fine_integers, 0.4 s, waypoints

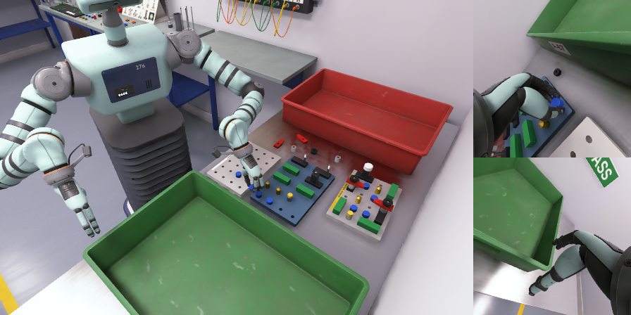R 508 -292 192, 0 1 -100, 100 0 0, 81, tips 13 -10 103, 18 89 104, 3 90 105. L 579 172 68, 1 0 -100, -99 -13 -1, 15, tips 12 -25 104, 21 -52 105, 5 -54 105. Base. Camera 1089 -223 783, -62 41 -67, 57 82 -3
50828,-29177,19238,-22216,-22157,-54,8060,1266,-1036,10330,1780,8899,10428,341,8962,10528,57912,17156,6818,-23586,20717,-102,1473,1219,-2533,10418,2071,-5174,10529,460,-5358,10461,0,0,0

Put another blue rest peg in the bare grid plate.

50840,-29167,19237,-22215,-22155,-46,8060,1258,-1032,10331,1784,8896,10429,337,8961,10529,56670,16652,6108,-23526,20848,37,0,1361,-3696,10102,1929,-4487,10321,456,-4897,10292,8,3,-1
